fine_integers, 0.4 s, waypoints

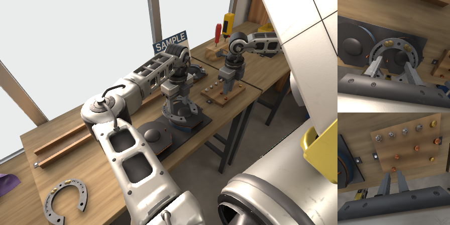R 445 -284 74, 0 0 -100, 12 -99 0, 19. L 472 -38 104, 1 0 -100, 13 -99 0, 62. Base. Camera 62 246 582, 60 -35 -72, -56 -83 -6
44538,-28398,7351,31353,1911,29,1950,47166,-3827,10404,-31338,-1980,-86,6239,0,0,0

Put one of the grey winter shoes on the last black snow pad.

44516,-28384,7368,31356,1909,32,1950,47201,-4414,10328,-31372,-1881,-199,7261,-4,-1,-3
